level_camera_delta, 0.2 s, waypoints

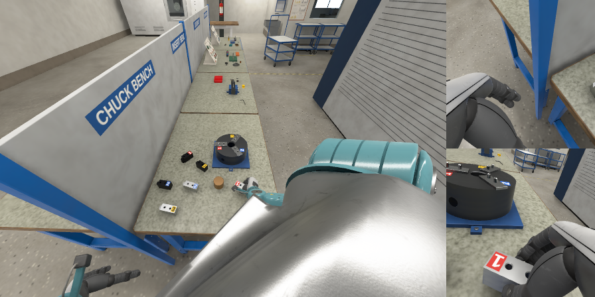R 100 697 380, -38 89 26, 56 0 83, 27, tips 15 27 124, 21 68 125, 4 69 125. L -276 515 30, 41 84 36, 91 -42 -6, 96, tips 15 12 123, 21 -106 124, 4 -106 125. Base. Head -45 47. Camera 743, 0 73 69, 100 0 0

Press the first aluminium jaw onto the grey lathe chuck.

R489467530501493500485t502516496i500488497m500495499 L500500500 B500500500 E501500
